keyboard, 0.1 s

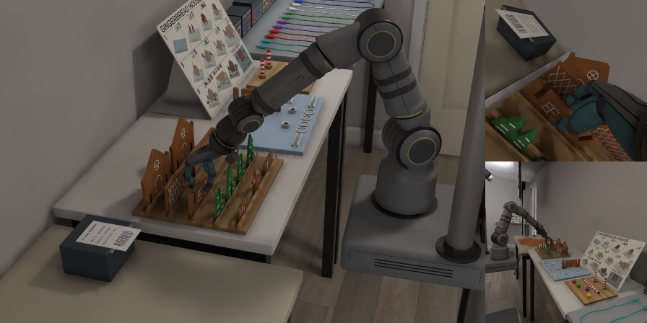R -111 839 1314, 0 100 0, -96 0 27, 12, tips 13 27 104, 18 52 105, 4 52 105. Base. Camera 1734, -1 51 86, 100 2 0

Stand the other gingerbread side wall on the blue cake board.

> x8 thumb 0 2 0 index 0 -2 0 middle 0 -3 0
